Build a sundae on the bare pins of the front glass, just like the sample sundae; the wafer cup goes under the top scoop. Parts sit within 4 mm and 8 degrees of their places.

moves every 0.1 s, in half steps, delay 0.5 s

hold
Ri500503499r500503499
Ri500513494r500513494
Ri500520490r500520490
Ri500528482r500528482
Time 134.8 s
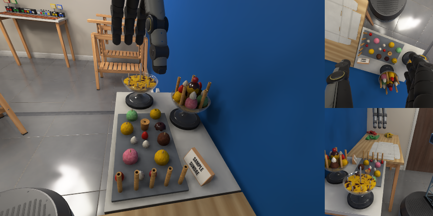C536 R493525336499600500454499589152t500408676i530590678m500590678r470590678e402397295

Ri500522485r500522485
Ri500515489r500515489
Ri500508494r500508494
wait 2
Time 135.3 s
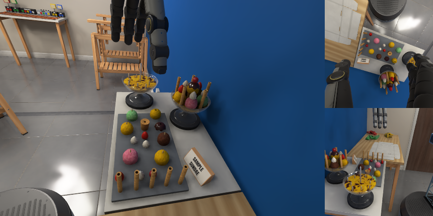C536 R493525336499600500454499589152t500408676i530601674m500590678r470601674e402397295

R500502500t500504500m500497500
R500504502t500507500m500493500
R501512506t500510500m500490500
R501518508t500511500m500489500
R501526510500498500500t500510499m500489499
R502532514500494500500t500508499m500489499
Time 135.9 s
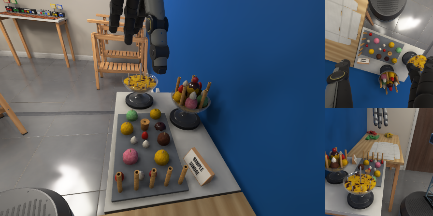C536 R493525336499600500454499589152t500407676i530624658m500590678r470624658e402397295

R501542518500490500500t500507499m500490499
R503550523500488500500t500506500m500490500
R502554525502484500500t500507500m500489500
R502556527502480500500t500508500m500488500
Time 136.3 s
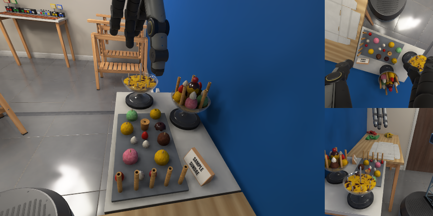C536 R493526337499600500454499589142t500416676i530624658m500581679r470624658e404397296

R502558527502476500500t500508500m500488500
R502560527500472500500t500509500m500488500
R504560527500470498500t500509500m500488500
R504558527502468500500t500509500m500489500
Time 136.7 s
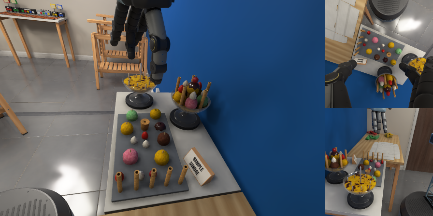C536 R493535341499600500449499586117t500426676i530624658m500567678r470624658e409400297

R502558525502468500500t500509500m500495500
R502558525502468500500t500509500m500496500
R502558527502466500500t500509500
R504558527500466500500t500510500
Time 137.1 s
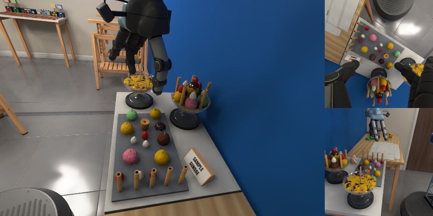C536 R494547346498600501436498577095t500434676i530624658m500553678r470624658e418405299

R504558525500468500500t500505500m500499500
R502558527500470500500t500507499i500499500m500487498r500499500
R500558526502472500500t500501500i500501499m500499500r500501499
R502558527502474500500t500504500
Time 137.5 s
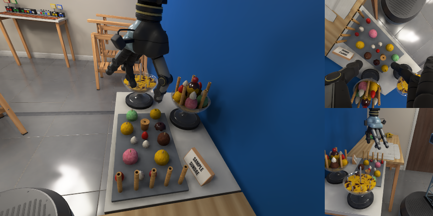C536 R494557350498600501422498562078t500443676i530624658m500544678r470624658e427411300

R502556525502478500500t500503500i500505496r500505496
R503552523500482500500
R501546520500486500500i500502498r500502498
R501542518500488498500
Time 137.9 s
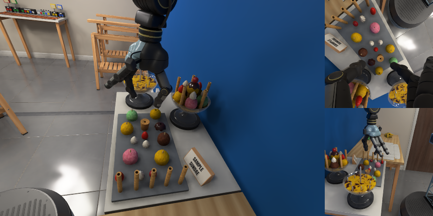C536 R495569356497600501410497543068t500451676i530624658m500542678r470624658e437418302

R502536516500492498500
R502530512500496500500
R502524510500498500500
R501520508
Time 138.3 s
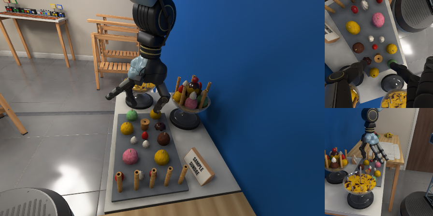C536 R496582361496600501403496525062t500455676i530624657m500541678r470624657e445426305

R499514508
R499510504
hold
hold
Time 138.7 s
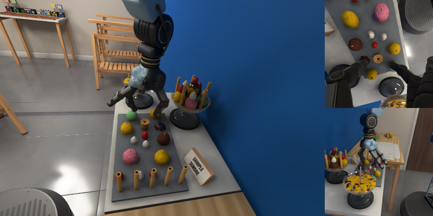C536 R496589365496600500402496519062t500456676i530625657m500541678r470625657e449432309

hold
R500514500t500502500m500498500
R502532500t500505500m500495500
R502548500t500509500m500491500
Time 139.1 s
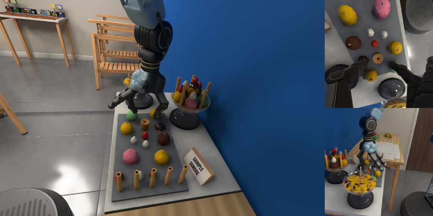C536 R496593366496600500402496519062t500456676i530625657m500541678r470625657e451434310

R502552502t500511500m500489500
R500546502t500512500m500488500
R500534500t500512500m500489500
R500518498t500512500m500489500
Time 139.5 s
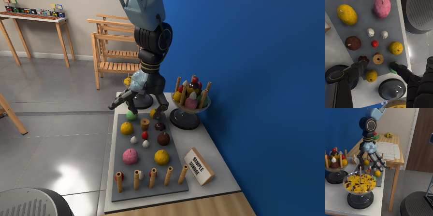C536 R496595366496600500402496519061t500456676i530625657m500541678r470625657e451434311

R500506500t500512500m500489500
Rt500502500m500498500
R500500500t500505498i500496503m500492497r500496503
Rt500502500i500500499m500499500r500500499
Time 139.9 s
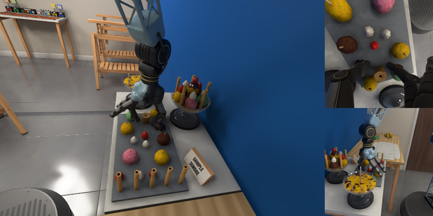C536 R496604367496600500402496519038t500467676i530625657m500529678r470625657e455441314

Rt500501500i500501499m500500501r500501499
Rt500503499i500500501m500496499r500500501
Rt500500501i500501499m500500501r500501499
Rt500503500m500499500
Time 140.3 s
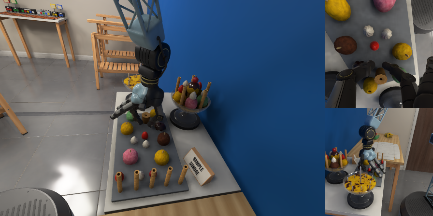C536 R497606367496600500402496519018t500478676i530625657m500519678r470625657e456442314

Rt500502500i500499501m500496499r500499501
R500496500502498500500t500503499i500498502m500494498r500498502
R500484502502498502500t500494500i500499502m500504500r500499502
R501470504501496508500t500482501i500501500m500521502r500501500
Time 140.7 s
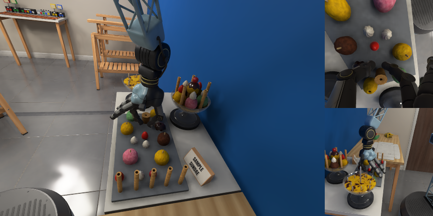C536 R497606366496600500402496519013t500479675i530624657m500516677r470624657e456442314

R504452513501490520500t500475501i500502498m500529502r500502498
R507446523504484529500
R509454538504482531500i500501499r500501499
R503470547502486527500i500504496r500504496
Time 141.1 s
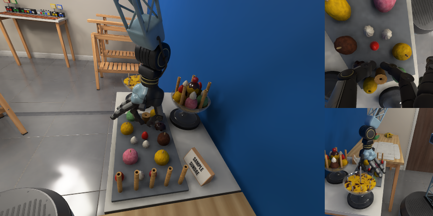C536 R497605366496600501402496518008t500481675i530623659m500512676r470623659e456442314

R501486545502490516500
R500496528501496508500i500504496r500504496
R500500512i500503497r500504496
hold
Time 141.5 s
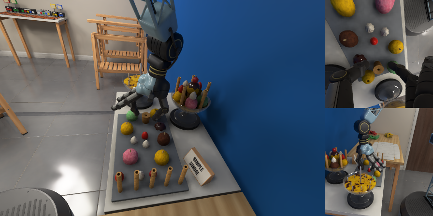C536 R497596370482598502402482510056t500460676i530621660m500539679r470621660e459443306

Ri500503497
hold
Rt500501500m500499500r500503497
R500510500t500504500m500495500
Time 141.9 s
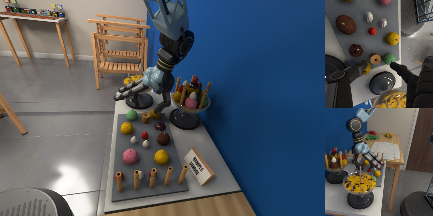C536 R497593377472596501404472504062t500456676i530622660m500542678r470622660e463450307

R500524500t500508500m500492500
R500540502t500511500m500489500
R500550502t500512500m500488500
R498546502t500513500m500488500
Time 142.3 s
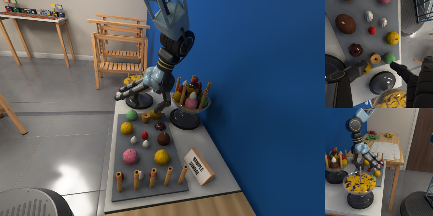C536 R497593377472596501404472504062t500456676i530621660m500542678r470622660e463451307

R498536500t500513500m500488500
R500522500t500513500m500488500
Rt500502499i500503497m500493498r500503497
Rt500505497i500499500m500484494r500499500
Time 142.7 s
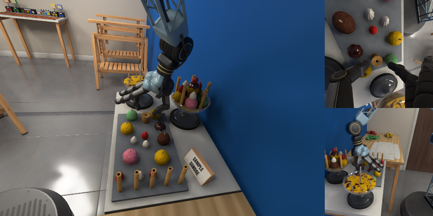C536 R497597377472596501404472504050t500462676i530621660m500535678r470621660e464453308

Rt500508495i500496503m500476490r500496504
Rt500510496i500494505m500479492r500493505
Rt500513496i500495504m500479493r500494505
Ri500496503r500493505
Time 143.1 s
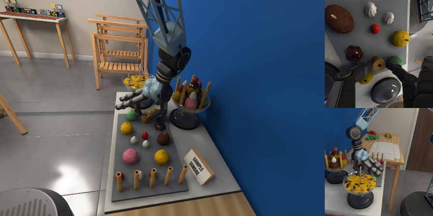C536 R497604377472596501404472504032t500472677i530621660m500528680r470621660e467458309

Rr500492505
hold
R500498500i500498501m500480493r500495503
R500488500i500498501r500494503
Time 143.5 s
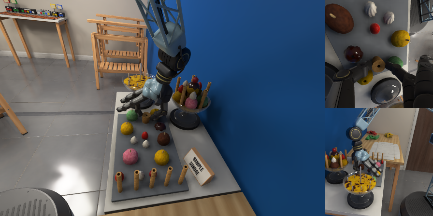C536 R497605377472596501404472504031t500471676i530613667m500525678r470614666e467458309

R498474500
R498454502i500497502r500495503
R497434508i500495503r500495502
R495410523500498500500
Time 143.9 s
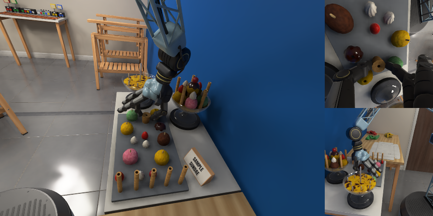C536 R497605377472596501404472504031t500471676i530610669m500525678r470606671e467458309

R490392539500496500500i500498501
R484386554500494500500i500498501r500497501
R480388566500494502500
R479394574500492502500
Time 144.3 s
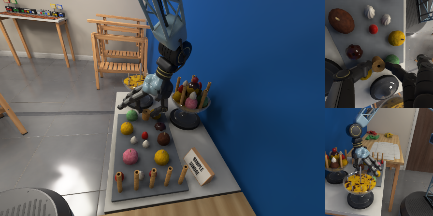C536 R497599378472596501404472504031t500471676i530607671m500525678r470601674e465455308

R478398580500492502500i500498501
R475404587500492500500
R475410589500494500500
R473424587500496500500
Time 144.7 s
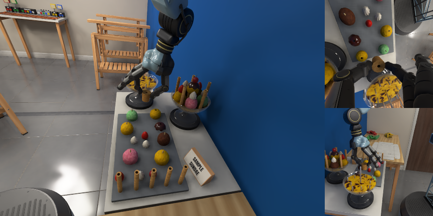C536 R495580384473596501404473502031t500471676i530603673m500525678r470596675e459444309

R476440577500496502500i500498501
R480462566
R486482551
R493502531
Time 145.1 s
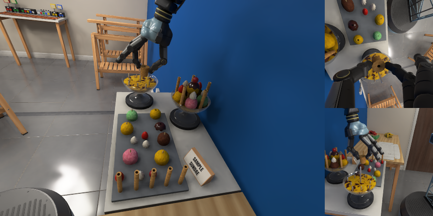C536 R490557402473596499404473496031t500471676i530601674m500525678r470595676e453438316

R496512514
R500512502
hold
hold
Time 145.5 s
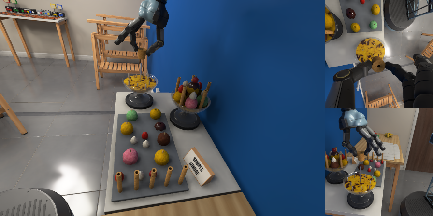C536 R486546417472596498404472494031t500471676i530600675m500525678r470595676e449437326

R500500500
hold
R498506500501500496500
R496512499499500490500
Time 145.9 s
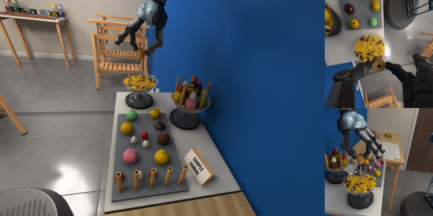C536 R485548420472596498404472494031t500471676i530600675m500525678r470595676e450439329

R494520499500500488500
R494526501500500488500
R498530500
R498530500
R500538500
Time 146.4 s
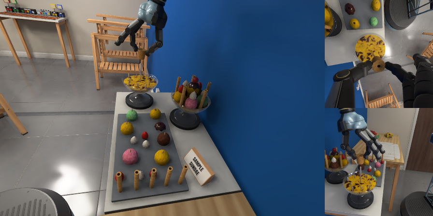C536 R485549420473596498404473494031t500471676i530600675m500525678r470595676e449439329

R500554500
R500568500
R500574500
R498568500
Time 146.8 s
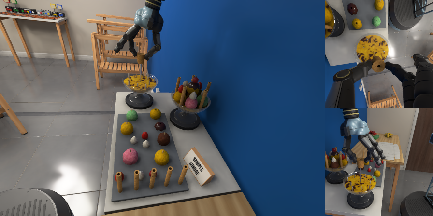C536 R484554420480598498402480495031t500471676i530600675m500525678r470595676e448437330

R498562500500500498500
R500546500
R500530500
R500514500
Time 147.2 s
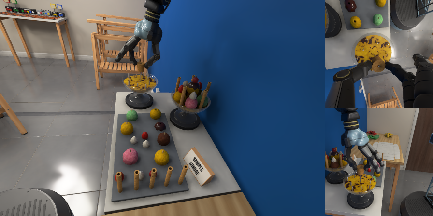C536 R484566420480598498402479494031t500471676i530600675m500525678r470595676e450441331

hold
hold
Rt500512497i500499500m500483495
R500498500t500506499m500492498
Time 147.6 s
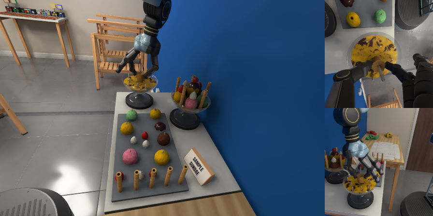C536 R484577420480598498402480494031t500471676i530600675m500525678r470595676e453447334

Rt500499500i500501500m500499500
R500496500i500501500m500501500
hold
R498492500t500500499m500501500
R498482500t500499500m500502500
R501470496t500494500i500504497m500506500r500505497
R504462476t500490500i500513492m500509500r500516492
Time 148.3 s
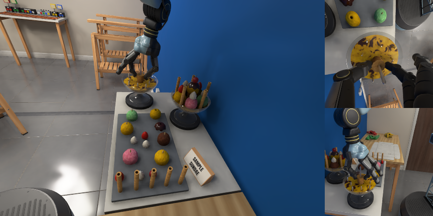C536 R484578420480598498402480494032t500470676i530598675m500525678r470595676e454448334

R505462450t500487499i500519488m500511499r500517491
R515476413500502500500t500488500i500516489m500512500r500520487
R525494386t500489500i500512491m500512500r500515489
R535516370500504500500t500492500i500508493m500510500r500512491
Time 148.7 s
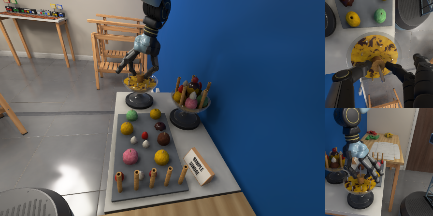C536 R484577420480598498402480494035t500468676i530600675m500527678r470595676e453447334

R542526369500506500500i500506495m500507500r500507494
R549532372500508498500r500503497
R557536377500508498500i500504496r500501499
R562544382500506498500i500502498r500505496
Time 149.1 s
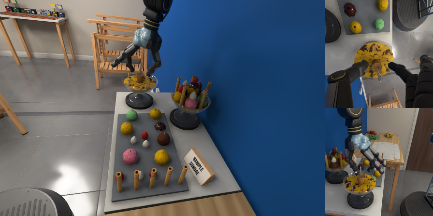C536 R485570411481598498402481495058t500457676i530616665m500538678r470612667e451440326

R565548386500506498500r500505496
R570552395500506498500i500503497
R569552405498504498500
R559554426498502498500
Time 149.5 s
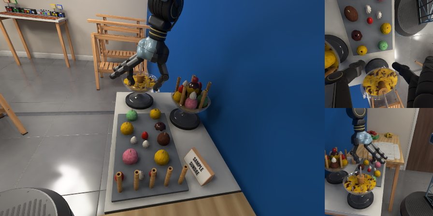C536 R494574385482598500402482498075t500450676i530623659m500548678r470621660e453436310

R546550448
R528540472
R514528486
R505514497
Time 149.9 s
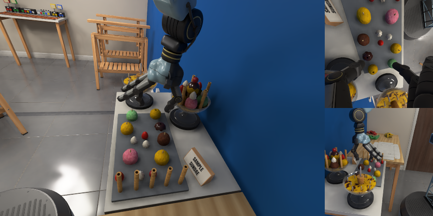C536 R507583363483599501402483503076t500449676i530622659m500549678r470625657e457441297

hold
hold
R500500502500502500500
hold
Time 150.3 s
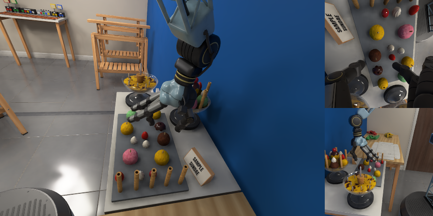C536 R516593351483599501401483504076t500449676i530622659m500549678r470623658e463449292

hold
R500514500t500504500i500502498m500496500
R500530500t500507500m500493500
R500546500t500510500m500490500
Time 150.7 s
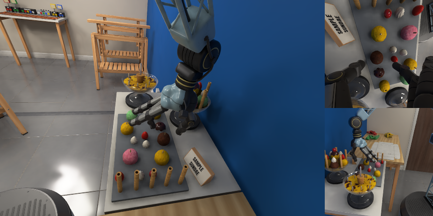C536 R517595350484599501401484504076t500449676i530622659m500549678r470623658e464450292

R502550500t500512500m500489500
R500546500t500512500m500488500
R500534500t500512500m500488500
R498518500t500512500m500488500
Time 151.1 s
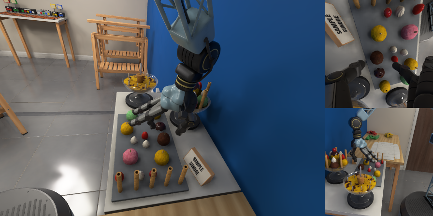C536 R517597350484599501401484505073t500450676i530622659m500547678r470623658e464450293

R500506500t500501499m500498499
Rt500505498i500501499m500488496r500499501
Rt500510497i500497502m500479493r500495504
Rt500514496i500493505m500474492r500491507
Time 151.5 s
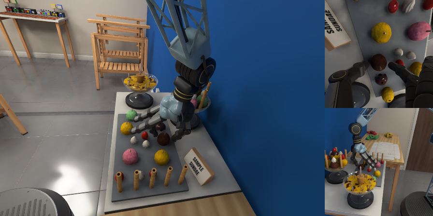C536 R517605350483599501402483505052t500461676i530621660m500536678r470623658e467456294

Ri500492506r500491507
Rt500515496i500495504r500492506
Ri500498501r500492505
Rr500492505
